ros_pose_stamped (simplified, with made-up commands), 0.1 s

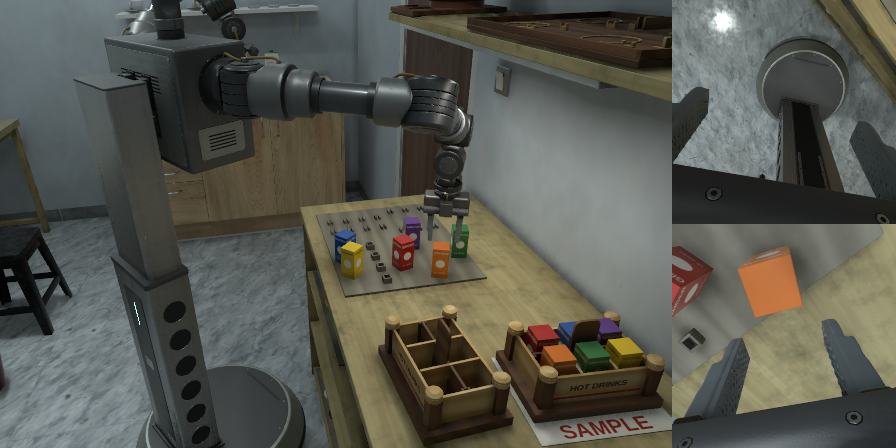R 460 -514 145, 0 0 -100, 55 -84 0, 58. L 339 190 417, 0 0 -100, 0 -100 0, 110. Base. Camera -519 -1152 770, 61 65 -46, 72 -69 -2
right_pose: {position: {x: 0.4596, y: -0.5140, z: 0.1448}, orientation: {x: -0.958, y: -0.286, z: 0.000, w: 0.002}}
right_gripper: {position: 0.0576}
left_pose: {position: {x: 0.3386, y: 0.1899, z: 0.4166}, orientation: {x: -1.000, y: 0.001, z: 0.000, w: 0.001}}
left_gripper: {position: 0.1100}
base: {forward: 0.0000, left: 0.0000, turn_left: 0.000}

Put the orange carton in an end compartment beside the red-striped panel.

right_pose: {position: {x: 0.4825, y: -0.4959, z: 0.1306}, orientation: {x: -0.954, y: -0.300, z: 0.000, w: 0.002}}
left_pose: {position: {x: 0.3384, y: 0.1899, z: 0.4165}, orientation: {x: -1.000, y: 0.001, z: 0.000, w: 0.000}}
